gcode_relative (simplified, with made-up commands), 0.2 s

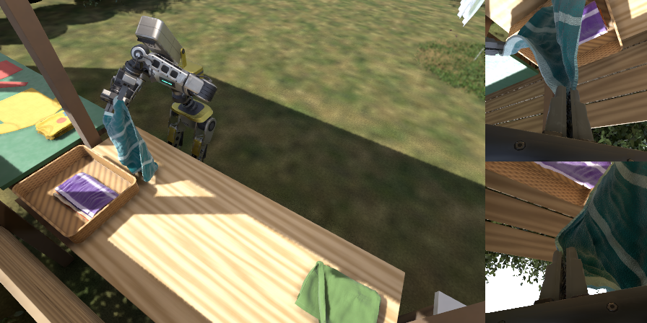R 485 -63 1128, 87 29 -41, -46 78 -43, 3. L 477 113 1304, 53 -29 -79, 66 73 18, 3. Base. Camera 977 999 1936, -58 -31 -75, -53 85 6

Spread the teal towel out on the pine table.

T1 G91 G1 X-6.8 Y-4.1 Z25.5 A-4.2 B2.9 C4.1 S3.9
T2 G91 G1 X-6.5 Y14.3 Z8.7 A0.5 B-0.1 C-5.2 S3.7
